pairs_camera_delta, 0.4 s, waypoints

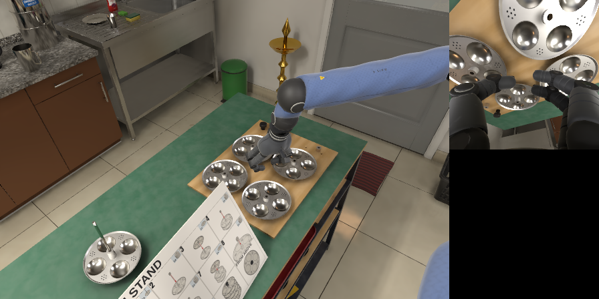R 150 53 1117, -9 55 83, -95 20 -23, 28, tips 0 -26 159, 15 24 160, -15 25 160. Base. Camera 894, -4 -73 -68

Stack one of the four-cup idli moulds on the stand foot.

position x=+124 y=-27 z=+67 rotation rx=+2.0 ry=+10.9 rz=+10.8 grip=-1 thumb thumb_x=+0 thumb_y=-1 thumb_z=+0 index index_x=+0 index_y=+0 index_z=+0 middle middle_x=+0 middle_y=+1 middle_z=+0 | base forward=+0 left=+0 turn_left=+0.0
